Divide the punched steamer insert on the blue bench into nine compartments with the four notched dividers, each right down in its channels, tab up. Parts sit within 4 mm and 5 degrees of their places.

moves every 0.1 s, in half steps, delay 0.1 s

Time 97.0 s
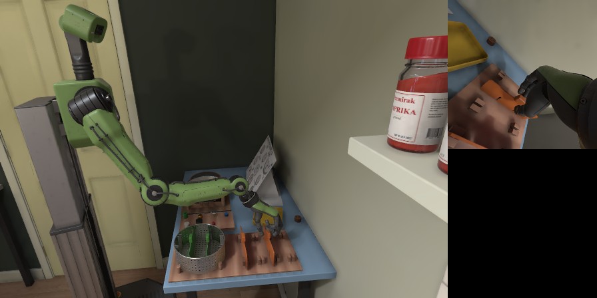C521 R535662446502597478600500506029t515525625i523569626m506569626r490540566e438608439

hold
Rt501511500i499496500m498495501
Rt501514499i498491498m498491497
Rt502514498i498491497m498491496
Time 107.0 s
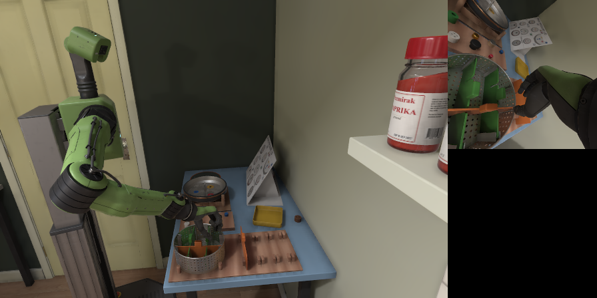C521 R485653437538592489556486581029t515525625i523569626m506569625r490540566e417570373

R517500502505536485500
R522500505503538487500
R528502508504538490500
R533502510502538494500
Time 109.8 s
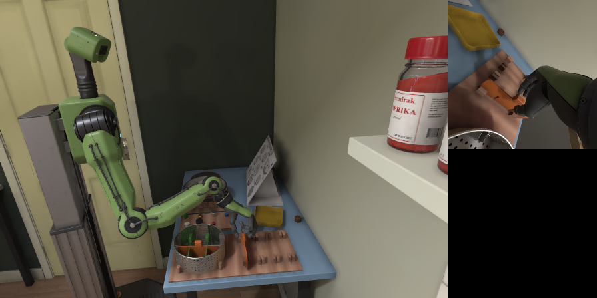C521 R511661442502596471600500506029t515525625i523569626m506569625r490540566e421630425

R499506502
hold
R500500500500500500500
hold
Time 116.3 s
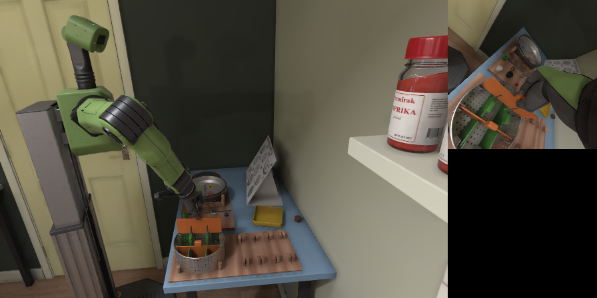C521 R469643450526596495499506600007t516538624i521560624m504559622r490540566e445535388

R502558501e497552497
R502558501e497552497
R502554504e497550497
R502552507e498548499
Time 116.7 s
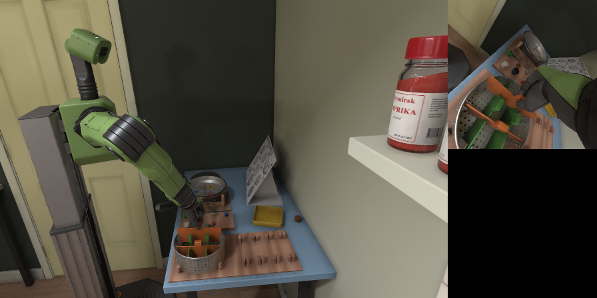C521 R469654449526597494499506600007t516538624i521560624m504559622r490540566e445546387

R503544505e502544501
R503530505e502532501
hold
hold
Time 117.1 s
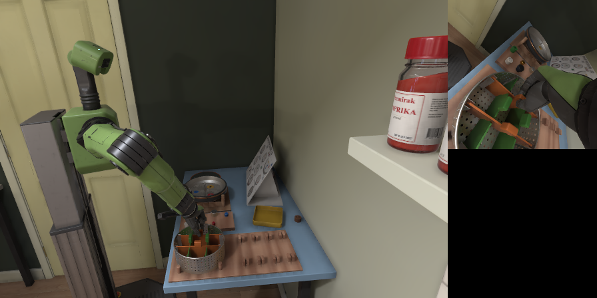C521 R470662450526596495499506600007t516538624i521560624m504559621r490540566e445554388

R498500499
hold
hold
Rt500510496i500495498m500496498
Rt500501500i500499500m500499500
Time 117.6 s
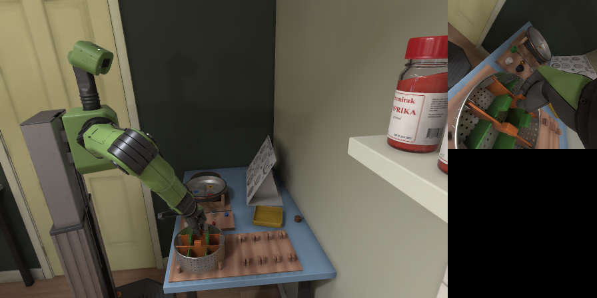C521 R469661450526596494499506600007t516538624i521560624m504559622r490540566e445554388

Rt500499500i500501500m500501500
Rt500498500i500503500m500503500
Rt500497499i500504500m500504500
Rt500491500i500508501m500508502
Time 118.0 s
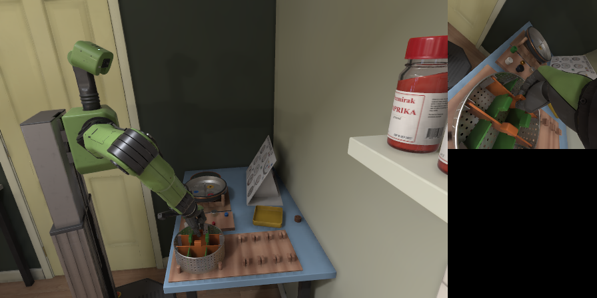C521 R469661450526596494499506600010t516535625i521561624m504561622r490540566e445554388

Rt499489500i501508502m501508503
Rt499492500i502505501
Ri502500501m502501502
R500492500e497494497
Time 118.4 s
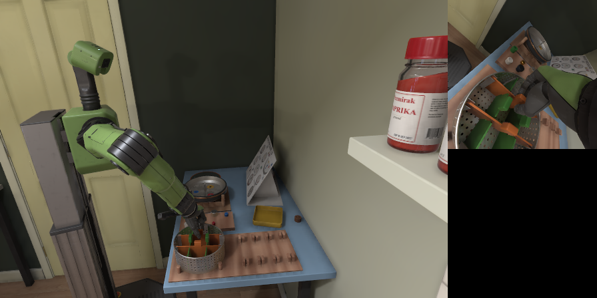C521 R469662450526596494499506600029t516526625i522570625m505569624r490540566e445554388

R500478500i501499500e497480497
R500462500e497466497
R498450499e500456500
R498440499m500501500e502450501
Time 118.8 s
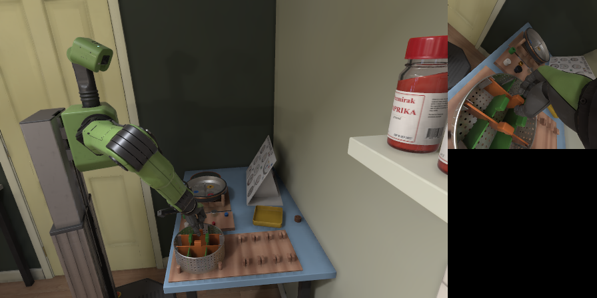C521 R470658450526596495499506600028t515525624i524568625m506568625r490540566e445550388

R498442499e502450501
R498444496e500452500
R497446495e498454499
R497448495e498454499
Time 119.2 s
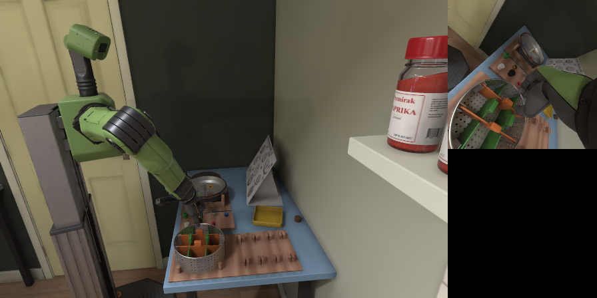C521 R470647451526596495500506600029t515525624i524568625m506569625r490540566e446540388

R497448495e498454499
R497446495e498454499
R498450496e498454499
R498460496e495460496
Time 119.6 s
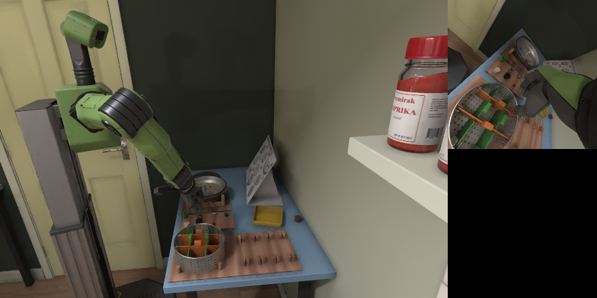C521 R470637450526596495500506600029t515525624i524568625m506569625r490540566e445530388

R498476496e495476496
R498492499
hold
hold
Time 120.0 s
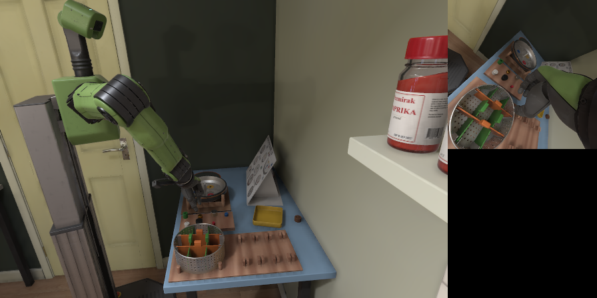C521 R469632450526596495499506600029t515525624i524568625m506569625r490540566e445524388

hold
hold
hold
hold
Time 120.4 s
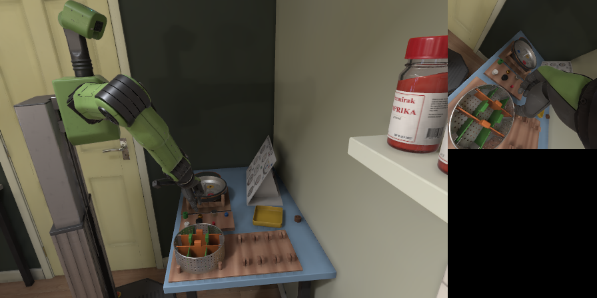C521 R469632450526597494499506600029t515525624i524568625m506569625r490540566e445524388

hold
hold
hold
hold
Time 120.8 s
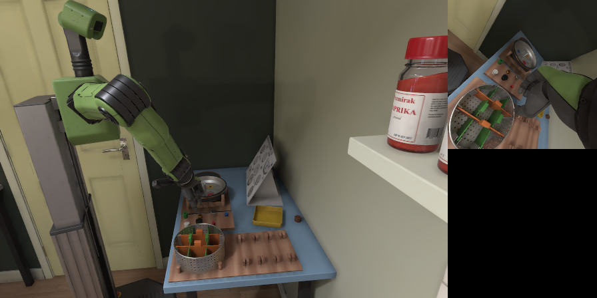C521 R469632450526596494499506600029t515525624i524568625m506569625r490540566e445524388

hold
hold
hold
hold
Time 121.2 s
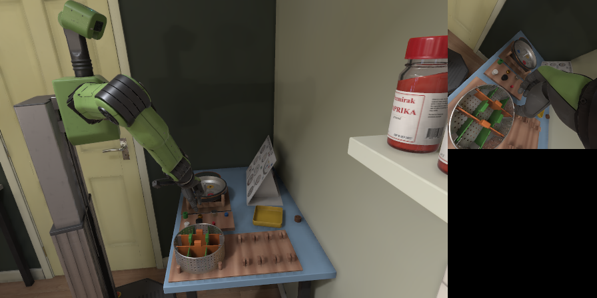C521 R469632450526596494499506600029t515525624i524568625m506569625r490540566e445524388

done
